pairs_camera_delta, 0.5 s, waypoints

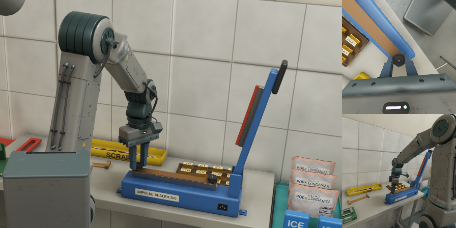R -95 143 1428, -5 93 36, -75 20 -62, 27. Base. Camera 1602, 5 -93 -36

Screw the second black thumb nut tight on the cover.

position x=+0 y=+3 z=+1 rotation rx=-1.1 ry=+19.1 rz=+7.5 grip=+15 | base forward=+0 left=+0 turn_left=+0.0
